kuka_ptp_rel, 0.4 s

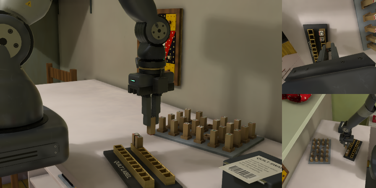R joints 9 34 113 0 32 77, 391 -53 104, 0 0 -100, 100 7 0, 15. Torso joints 580. Base. Camera -77 -730 351, 53 82 -21, 84 -54 1

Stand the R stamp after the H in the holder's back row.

PTP_REL {A1 1.20, A2 -1.36, A3 4.46, A4 0.33, A5 -3.12, A6 11.13}
GRIP(0.0)
